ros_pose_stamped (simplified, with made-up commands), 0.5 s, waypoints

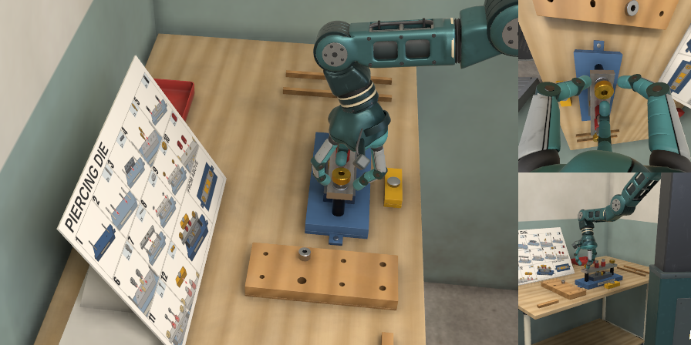R 463 268 921, 18 3 -98, 97 15 18, 47, tips 0 -32 152, 27 16 152, -27 16 152. Base. Camera -131 1168 1849, 49 -57 -66, -75 -66 0
pose: {position: {x: 0.4632, y: 0.2683, z: 0.9215}, orientation: {x: 0.647, y: 0.757, z: 0.068, w: 0.060}}
gripper: {position: 0.0465}
thumb: {thumb_x: 0.0000, thumb_y: -0.0319, thumb_z: 0.1524}
index: {index_x: 0.0270, index_y: 0.0156, index_z: 0.1520}
middle: {middle_x: -0.0274, middle_y: 0.0158, middle_z: 0.1521}
base: {forward: 0.0000, left: 0.0000, turn_left: 0.000}

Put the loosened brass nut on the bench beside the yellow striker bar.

pose: {position: {x: 0.4636, y: 0.2673, z: 0.9215}, orientation: {x: 0.963, y: 0.254, z: 0.024, w: 0.088}}
gripper: {position: 0.0467}
thumb: {thumb_x: 0.0000, thumb_y: -0.0323, thumb_z: 0.1525}
index: {index_x: 0.0271, index_y: 0.0156, index_z: 0.1519}
middle: {middle_x: -0.0273, middle_y: 0.0162, middle_z: 0.1521}
